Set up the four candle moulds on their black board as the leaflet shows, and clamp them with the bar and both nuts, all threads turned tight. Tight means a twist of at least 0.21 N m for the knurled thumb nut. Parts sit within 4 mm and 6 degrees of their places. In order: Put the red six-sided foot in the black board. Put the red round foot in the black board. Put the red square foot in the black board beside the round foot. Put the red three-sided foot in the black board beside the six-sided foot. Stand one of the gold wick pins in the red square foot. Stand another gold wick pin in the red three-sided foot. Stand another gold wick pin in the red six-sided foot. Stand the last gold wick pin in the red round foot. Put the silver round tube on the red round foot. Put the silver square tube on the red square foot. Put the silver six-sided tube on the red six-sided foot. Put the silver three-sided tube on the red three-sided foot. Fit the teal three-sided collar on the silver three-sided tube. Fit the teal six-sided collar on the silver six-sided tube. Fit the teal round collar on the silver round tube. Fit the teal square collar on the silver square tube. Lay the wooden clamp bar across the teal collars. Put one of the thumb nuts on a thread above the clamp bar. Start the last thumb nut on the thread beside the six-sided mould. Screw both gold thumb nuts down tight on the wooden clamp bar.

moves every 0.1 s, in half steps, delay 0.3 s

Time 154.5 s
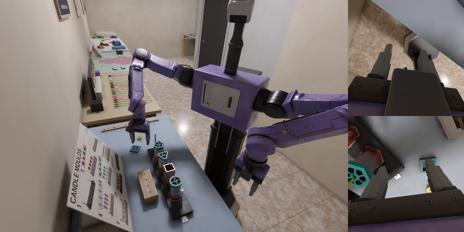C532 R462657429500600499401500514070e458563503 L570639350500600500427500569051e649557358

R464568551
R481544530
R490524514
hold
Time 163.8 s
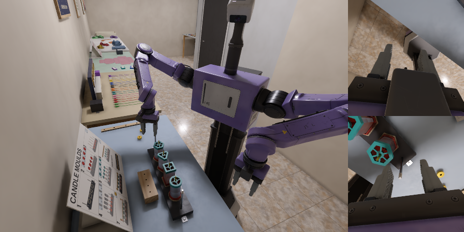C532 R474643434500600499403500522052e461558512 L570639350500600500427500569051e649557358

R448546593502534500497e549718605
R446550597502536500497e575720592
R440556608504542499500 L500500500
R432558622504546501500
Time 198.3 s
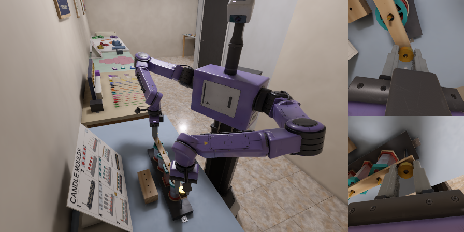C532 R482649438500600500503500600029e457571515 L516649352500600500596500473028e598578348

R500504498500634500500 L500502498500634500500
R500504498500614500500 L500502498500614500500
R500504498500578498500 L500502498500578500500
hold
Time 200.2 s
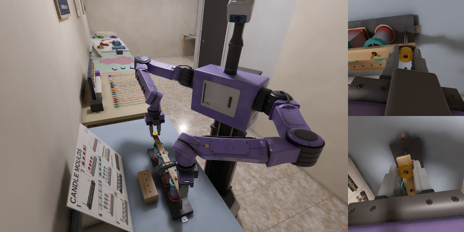C532 R482649439500600500595500532029e457575516 L516649352500600500508500400027e599587346

R500504500500408500500 L500500500500414500500e494482501
R500502500500382500500e501490496 L500500502500390500500
R500500502500366500500 L500500500500376500500
R502500500500358500500 L500502500500368500500
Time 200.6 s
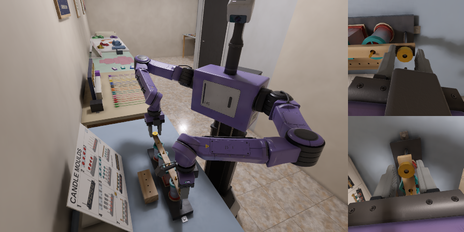C532 R482650438500600500591500542039e457574516 L516649352500600500519500402039e599586347

R502498500500356500500 L500498500500366500500
R500500500500354500500 L500498500500364500500
R500500500500354500500 L500498500500364500500e495462507
R500500500500354500500 L500500500500364500500
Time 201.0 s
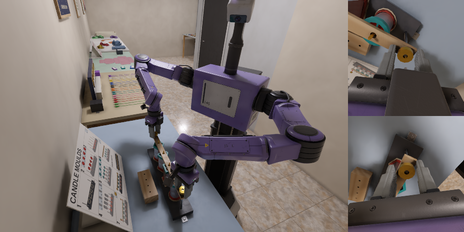C532 R482650438500600500536500593039e457572515 L516650352500600500578500438039e598581347

R500500500500354500500 L500500500500366500500e495470507
R500500500500354500500 L500500500500366500500
R500500500498354500500 L500500500500366500500
R500500500498354500500 L500498500500364500500e492468510
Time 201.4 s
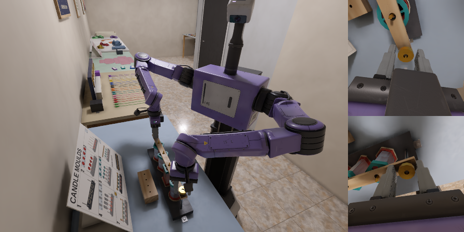C532 R482650438500600500469500595039e457570515 L516649352500600500600500497039e597576348

R500500500498354500500 L502498500500364500500
R500500500500354500500 L502500500500364500500
R500498500500354500500 L500500500500366500500e489462516
R500500500500354500500 L500500500500366500500
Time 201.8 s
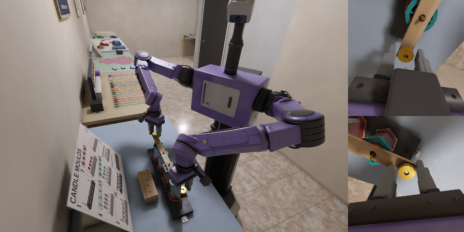C532 R482650438500600500411500546039e458568514 L516649352500600500577500564039e596571349

R500500500500354500500 L500498500500364500500e487464519
R500500500500354500500 L500498500500364500500
R500500502500354500500 L500500500500364500500
R500498500500354500500 L500500500500366500500e482462524
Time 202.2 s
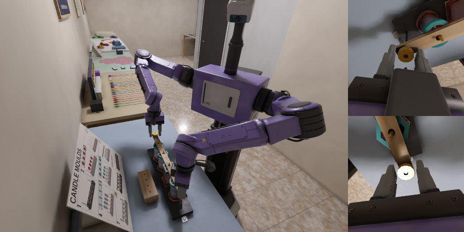C532 R482650438500600500405500470039e458565513 L516649352500600500515500599039e594565352

R500500500500354500500 L500500498500366500500
R500500500500354500500 L500498500500364500500
R500500500500356500500 L502500500500364500500e479462530
R500500500500354500500 L502498500500364500500
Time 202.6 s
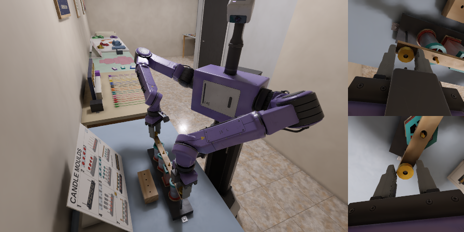C532 R482650438500600500454500411039e459563513 L516649352500600500446500584039e592559355

R500500500500354500500 L500500500500366500500e478466534
R500500500500356500500 L500500500500368500500
R500500500500370500500 L500500498498380500500e476472535
R500498500500394500461 L500498498498402500461
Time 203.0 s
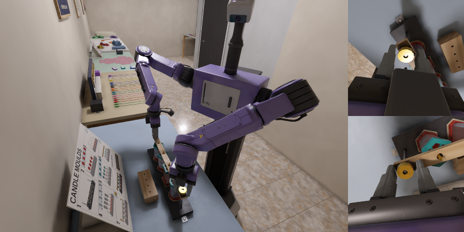C532 R482650438500600500539500408039e460560511 L516649352500600500402500518039e587552361

R500498502500452500500 L500498500500458500500
R502500500500516500500 L500498500500518500500
R502500500500576500500 L500498500500576500500
R502500500500612500500 L500498500500614500500e526530463
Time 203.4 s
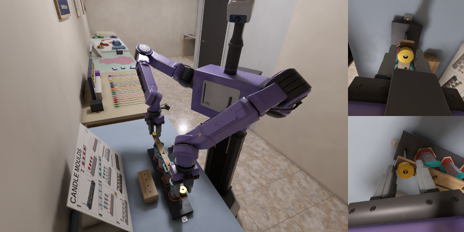C532 R482650438500600500585500447039e460559511 L516650352500600500408500462029e584548366

R502500500500634500500e493518507 L500498500500634500500
R502500500500642500500 L500498500500642500500
R502500500500646500500 L500498500500644500500
R502500500500648500500 L500498500502646500500e528544462
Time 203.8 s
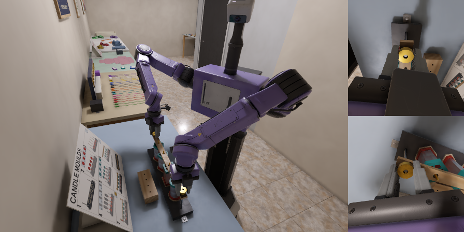C532 R482650438500600500572500431029e460559511 L516650352500600500401500484029e586550364

R504500499500648500500 L502500500502646500500
R504500497500648500500 L502500500502646500500
R504500497500648500500 L502500500500646500500e523546471
R504500497500648500500 L502500500500646500500
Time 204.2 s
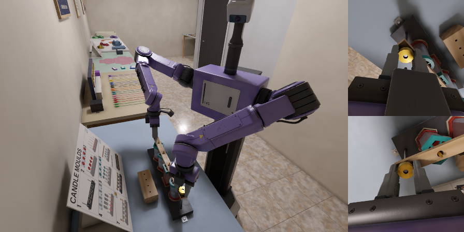C532 R482650438500600500504500400029e459562512 L516650352500600499418501557029e590556358

R503500495500648500500 L502500500500646500500
R501500496500648500500 L502500500500644500500e517544479
R501500496498648500500 L502500500500644500500
R501500496498648500500 L502500500500646500500
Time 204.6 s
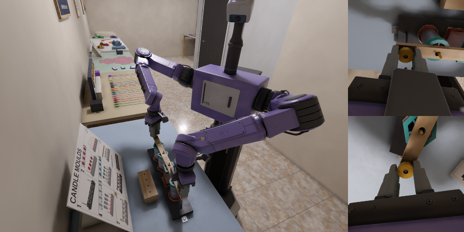C532 R482650439500600500426500433029e459564513 L516650352500600500492500600029e594564352

R501500496498648500500 L502500498500646500500e512542486
R499500494498648500500 L502500498500646500500
R499500494498648500500 L502500498500646500500e512542488
R499500494498648500500 L502500498500646500500
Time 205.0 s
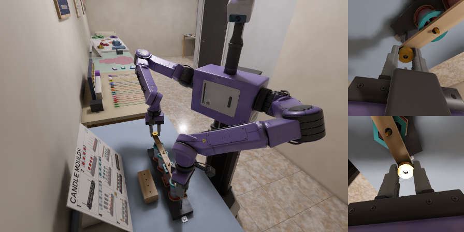C532 R482650439500600501400500495029e458566513 L516650352500600499556501583029e596569350

R499500494498648500500 L502500498500646500500e508540490
R497500496500648500500 L502500498500646500500
R497500496500648500500 L502500498500646500500e505540493
R497500496500648502500 L502500498500646500500
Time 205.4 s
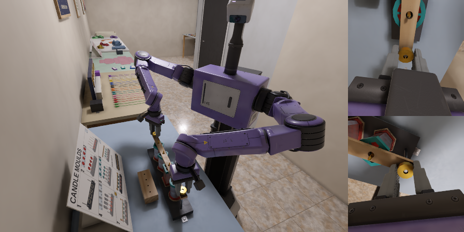C532 R482650439501600500426500567029e458569514 L516650352500600500598500519029e597575348

R497500496500648502500 L502500498500646500500e503538495
R497500496500648502500 L500500498500646500500
R498500498500648500500 L500500498498646500500e506534497
R498500498500646500500 L500500498498642500500
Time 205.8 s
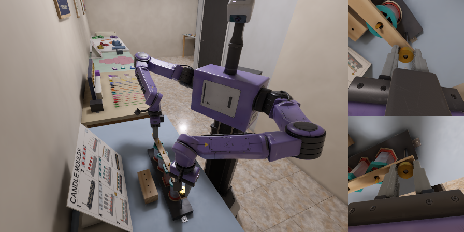C532 R482650438501600500494500600029e457571515 L516650352500600500583500444029e599581347

R498500498500634500500e499510504 L500500498498630500500e504532499
R498500500500614500500e498514502 L500500498500610500500
R498500500500578500500 L500500498500576500500
hold
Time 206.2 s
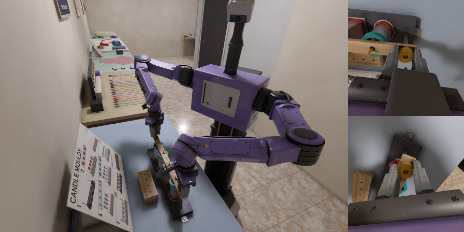C532 R482650438500600500567500575029e457573515 L516650352500600500519500402029e599586347

hold
hold
hold
hold
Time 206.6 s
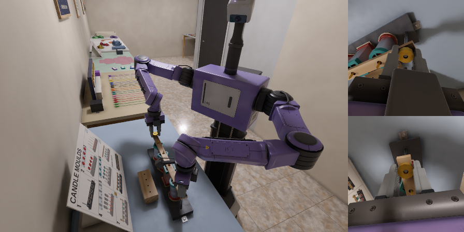C532 R482650438500600499595500533029e457575516 L516650352500600500470500405029e599590346

L500500500500500500500
hold
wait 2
L500500500500500500500
hold
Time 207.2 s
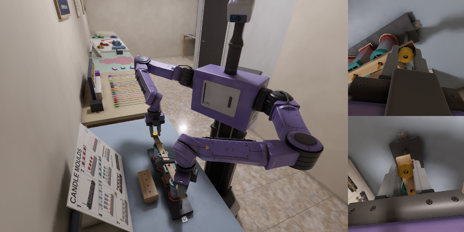C532 R482650438500600499595500531029e457575516 L516650352500600500468500405029e599590346

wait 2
R498500500500494500510 L500500500500494500510
R498500500500470500500 L500500500500470500500
R500500500500440500500 L500500500500440500500
R502500500500406500500 L500498500500406500500e498480498
R502500500500382500500 L500498500500382500500
R500500500500366500500 L500498500500366500500
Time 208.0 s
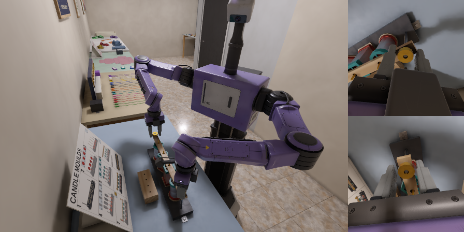C532 R482650438500600499594500534039e457575516 L516650352500600500472500404039e600589346

R500500500500358500500 L500500500500358500500e498466502
R500498500500356500500 L500500500500356500500
R500498502500354500500 L500500500500354500500e492472503
R500498500500354500500 L500498500500354500500
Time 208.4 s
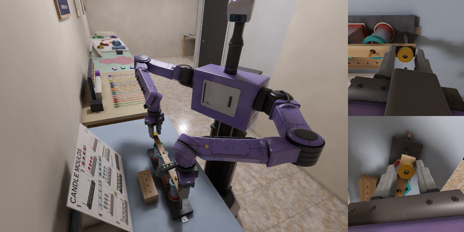C532 R482650438500600500562500579039e457573515 L516650352500600500527500404039e599585347

R500500500500354500500 L502498500500354500500
R500500500498354500500 L500498500500354500500e495464507
R500500500498354500500 L500500500500354500500
R500498500498354500500 L500500500500354500500e492466510
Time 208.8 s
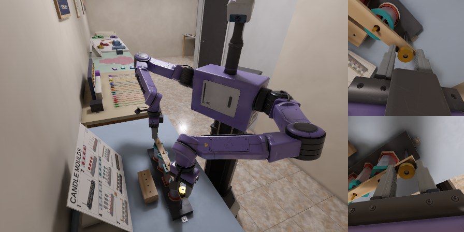C532 R482650438501600500488500599039e457570515 L516650352500600500587500450039e598580347

R500498500500354500500 L502498500500354500500
R500498500500354500500 L502498500500354500500e490466510
R500500500500354500500 L500498500500354500500
R500500500498354500500 L500500500500354500500
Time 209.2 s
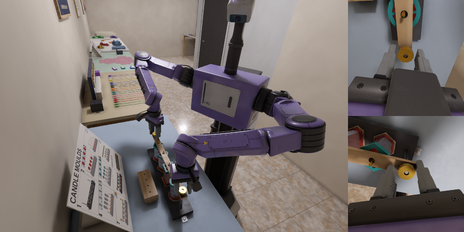C532 R482650438500600500422501562039e458568514 L516650352500600500597500526039e597574348

R500500502498354500500 L500500500500354500500e487460517
R500500500498354500500 L500500500500354500500
R500498500500354500500 L500498500500354500500e487462519
R502498500500354500500 L500498500500356500500
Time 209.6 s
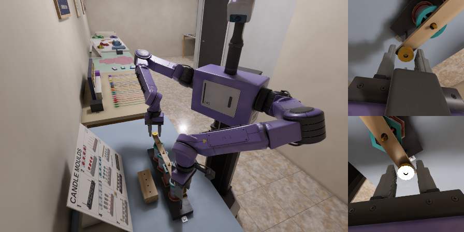C532 R482650438500600500401500489039e458566513 L516650352500600500550500587039e595568350

R500498500500354500500 L502498498500354502500
R500500500500354500500 L500500500500354502500e482460526
R500500500500354500500 L500500500500354500500
R500500500500354500500 L500500500500354500500
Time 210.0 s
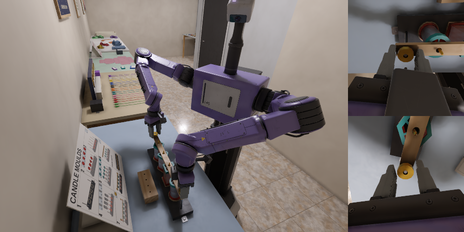C532 R482650438500600500438500422039e459563513 L516650352500600500474500597039e593562353

R500500500500354500500 L500498500500356500500e476460535
R500500500500354500500 L500498498500354500500
R500498500498358500500 L502498500500358500500
R500498500498370500500 L502498498500370500500e476468537
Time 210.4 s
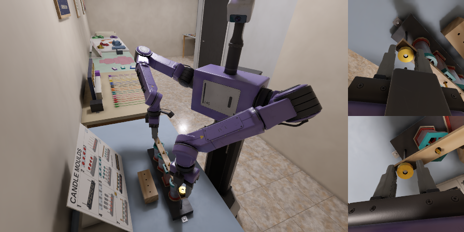C532 R482650438500600500511500401039e460561512 L516650352500600500414500550039e590555358

R500500502500394500461 L500498500500394500461
R500500502500452500500 L500500500500452500500
R502500500500516500500 L500500500500516500500
R502500500500574500500 L500500500500576502500e520518474
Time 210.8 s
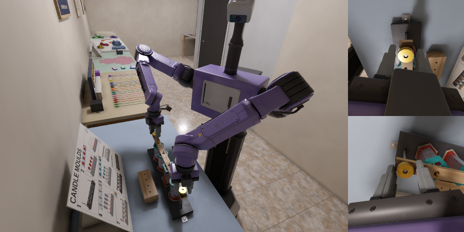C532 R482650438500600500576499436039e460559511 L516649352500600500403500477039e585549364

R502500500500612500500 L500500500500614500500
R502500500500634500500 L500500500500634500500e531538458
R502500500500642500500 L500500500500640500500
R502500500500646500500 L502500498500644502500
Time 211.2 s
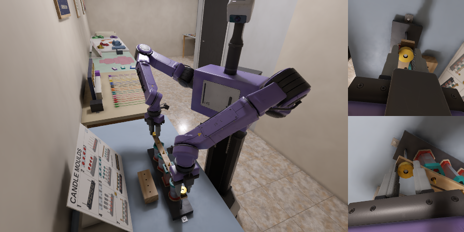C532 R482650438500600500582500443029e461559511 L516649352500600500405500468028e585549365

R502500498500646500500 L502500498500644502500e528544462
R502500498500646498500 L500500498500646500500
R502500498500648498500e493520505 L500500498500646500500e525548467
R502500498500648498500 L500500498500646500500
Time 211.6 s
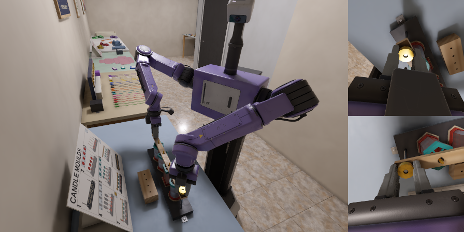C532 R482650438500600500523500403029e460561512 L516649352500600500408500540027e589554359

R502500498500648498500 L500500498500644500500
R502500498500646500500 L500500498500644500500e518544478
R501500496500646500500 L500500498500646500500
R501500496500648500500 L500500500500646500500
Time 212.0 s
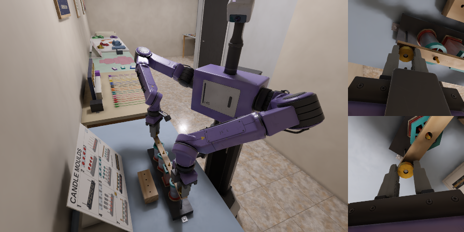C532 R482650439500600500440500420029e459564513 L516650352500600500473500596027e594563353

R501500496500648498500 L500500500500646500500e513542483
R501500496500648498500 L500500500500646500500
R501500496500648500500 L500500500500646500500e510544486
R499500496500646500500 L500500500500646500500
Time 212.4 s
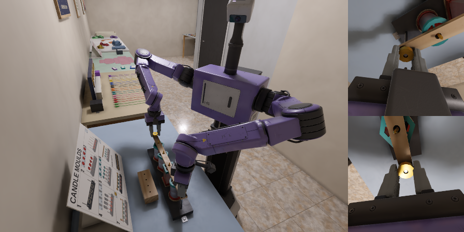C532 R482650439500600500403500476029e458565513 L516650352500600500539500592027e595568351

R499500496498646500500 L500500500500646500500
R499500496498646500500 L500500500500646500500e509536492
R499500496498648500500 L500500500500646500500
R499500496500648500500 L502500500500646500500e505542493
